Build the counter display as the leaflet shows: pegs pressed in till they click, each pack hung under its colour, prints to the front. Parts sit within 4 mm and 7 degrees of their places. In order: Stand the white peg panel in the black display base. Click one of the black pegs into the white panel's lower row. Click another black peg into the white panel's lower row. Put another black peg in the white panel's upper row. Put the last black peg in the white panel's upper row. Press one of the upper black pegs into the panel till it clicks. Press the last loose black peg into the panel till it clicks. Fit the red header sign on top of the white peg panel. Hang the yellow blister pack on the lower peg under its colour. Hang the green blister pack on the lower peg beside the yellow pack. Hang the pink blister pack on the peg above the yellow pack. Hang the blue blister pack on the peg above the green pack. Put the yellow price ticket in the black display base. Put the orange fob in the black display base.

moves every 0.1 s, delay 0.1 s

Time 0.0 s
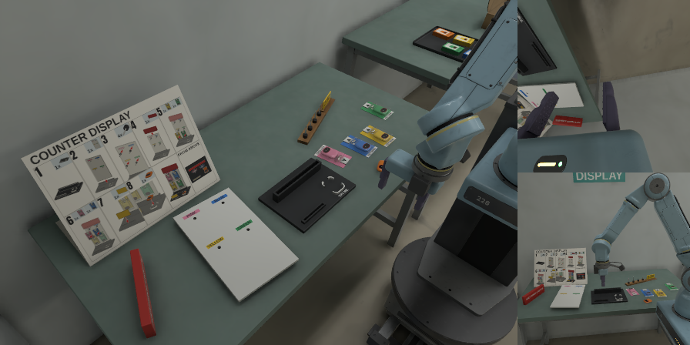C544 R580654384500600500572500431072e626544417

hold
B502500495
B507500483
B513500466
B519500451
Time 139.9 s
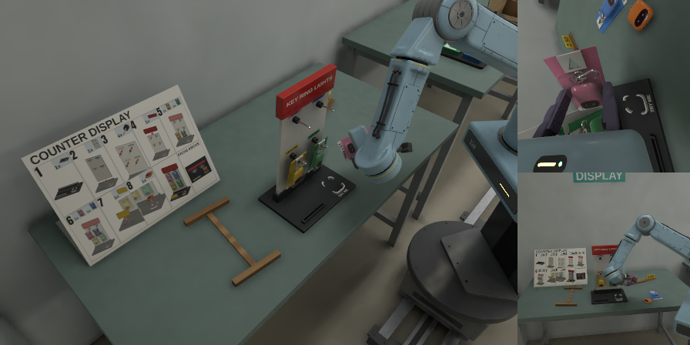C544 R571682454508556582549569447049e596589453

R489488485512487491500
R488488485512487492500
R487488486512488492500
R486488486512488491500
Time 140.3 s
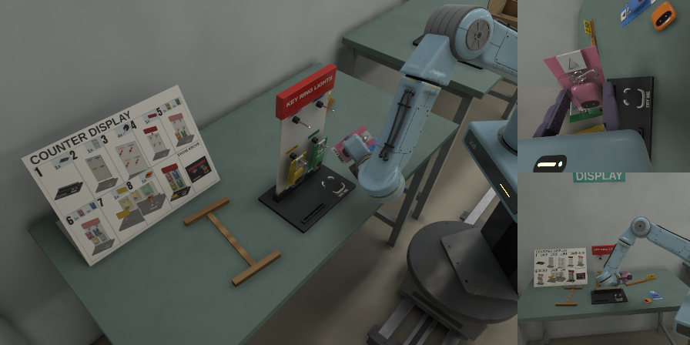C544 R566677447498540592566569471049e599590437

R486487486512488491500
R485487487512488491500
R484488488512487491500
R485488489512487491500
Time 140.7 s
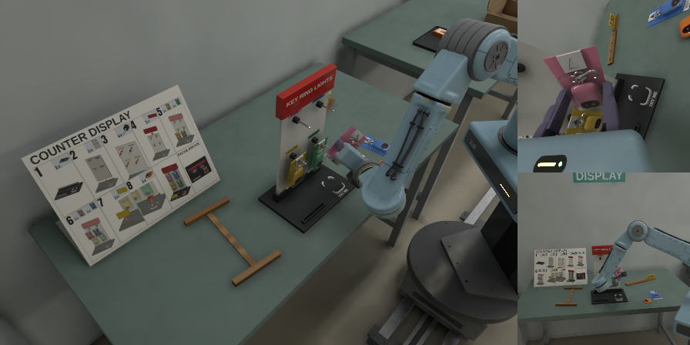C544 R560671442485524596578562497049e602592425

R485488490512487491500
R485489491512488491500
R485490492511488491500e505503487
R485490493511487491500e505501490
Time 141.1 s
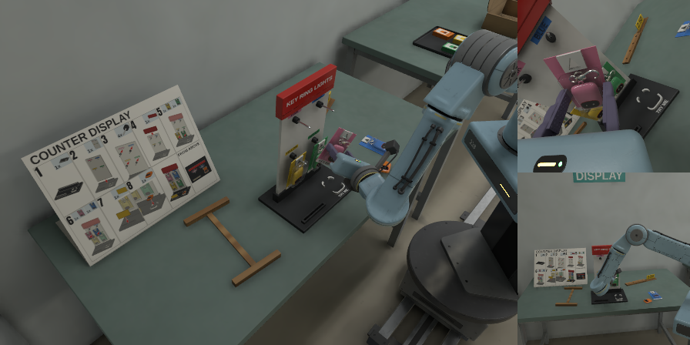C544 R553667437469510595584550522049e605594417

R486491495511487491500e505500491
R487492495512488491500
R487493497511488490500
R487494498511487490500
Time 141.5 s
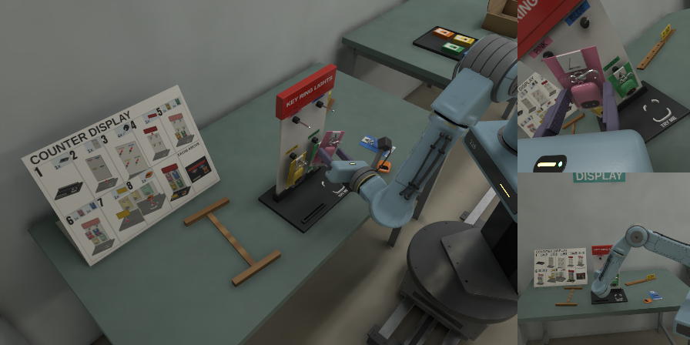C544 R547663435453500588583532545049e608594413

R488494500511487491500
R489496500511488491500
R489497501511488490500
R490498503511488491500
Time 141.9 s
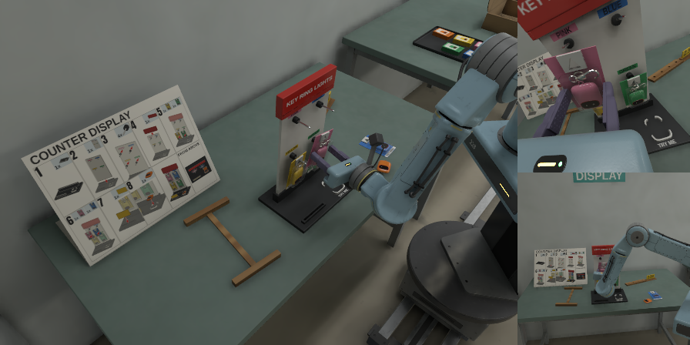C544 R542661435437493577576511564049e609592412

R490499507508490493500
R489499509504494496500
R493500507502498498500
hold
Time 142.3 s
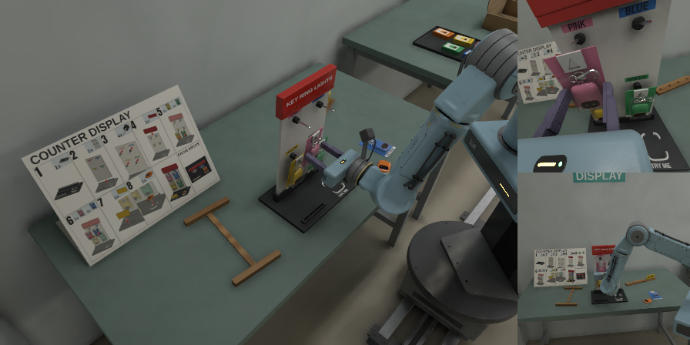C544 R538661438429492570570500572049e609592413

R500500500
hold
R500498500
R500492500499501501500
R500487501498501502500e502490506
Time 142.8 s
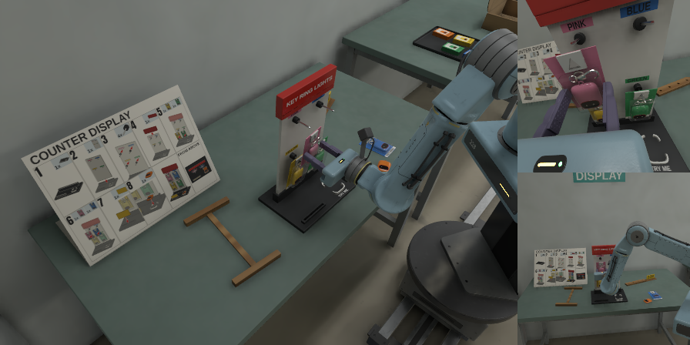C544 R538660438429492570570500572049e609591413

R498489503
R496494505
R494498506
R493499508
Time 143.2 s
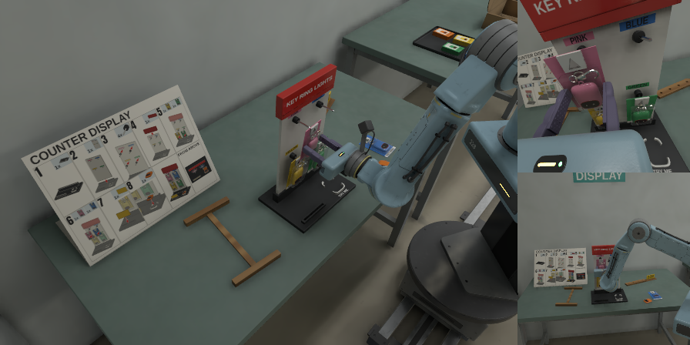C544 R537656440429492570570502571049e609588416

R491500509
R490500509
R491501508
R494502507
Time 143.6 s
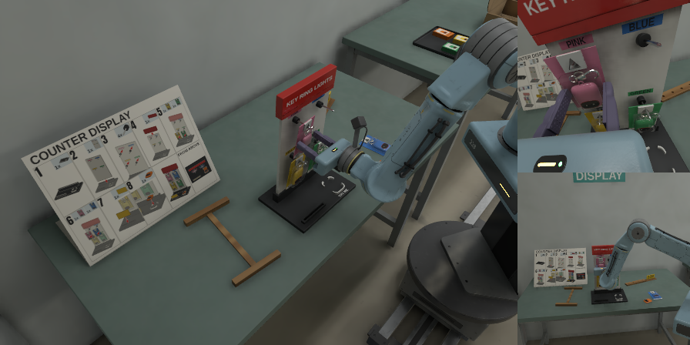C544 R533656443429492570570502571049e607589418

R497502503
R499502501
R499502500
hold
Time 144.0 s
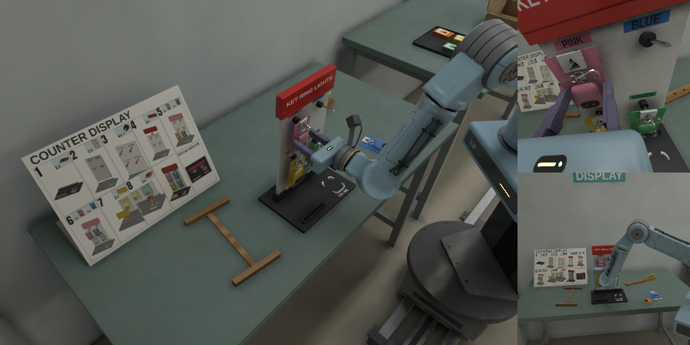C544 R532657445429492570570502571049e606590419

hold
hold
R501500501500500500510
R502499502500500500508
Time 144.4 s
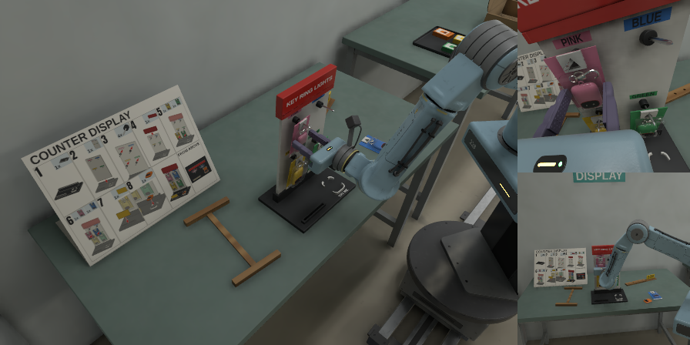C544 R531657445429492570570502571053e606590419

hold
R500500501
hold
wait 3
R507500494
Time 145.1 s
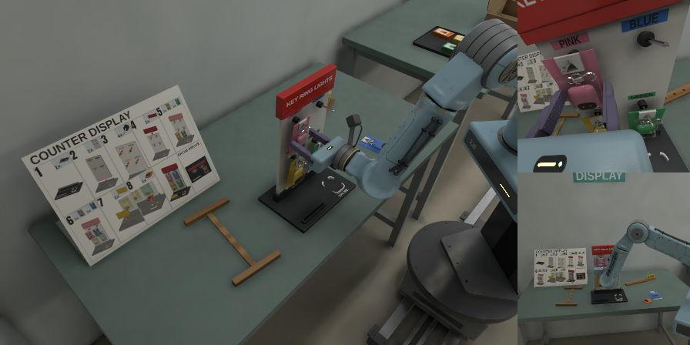C544 R532657445429492570570502571058e606590419

R513500488
R516500484498500498500
R515502487496501495500
R512503491493502491500e504484511
